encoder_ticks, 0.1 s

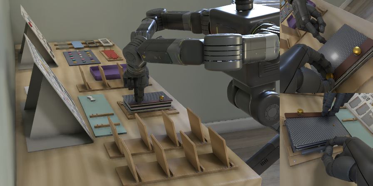R joints 89 67 -91 128 -93 43 -161, 380 -130 16, -21 24 -95, 69 72 2, 0, tips 32 78 94, 29 110 121, 5 40 64, -10 37 59, -22 38 55. L joints 107 34 -102 99 122 -54 -49, 452 34 50, 0 0 -100, 19 98 0, 7, tips 16 -35 124, 24 -57 126, 6 -56 125, -10 -43 56, -22 -42 51. Torso joints 190. Base. Camera 825 1296 531, -27 -90 -33, -96 29 0
3059,2808,1009,3506,986,2532,214,0,32,78,94,29,110,121,5,40,64,-10,37,59,-22,38,55,3262,2438,887,3169,3441,1430,1496,7,16,-35,124,24,-57,126,6,-56,125,-10,-43,56,-22,-42,51,190,0,0,2048

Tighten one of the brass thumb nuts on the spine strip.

3058,2804,1005,3503,984,2541,218,0,32,78,94,26,105,123,5,40,64,-10,37,59,-22,38,55,3212,2349,945,3019,3523,1197,1165,0,16,-47,120,22,-49,123,6,-50,122,-11,-42,56,-22,-42,51,191,0,0,2048
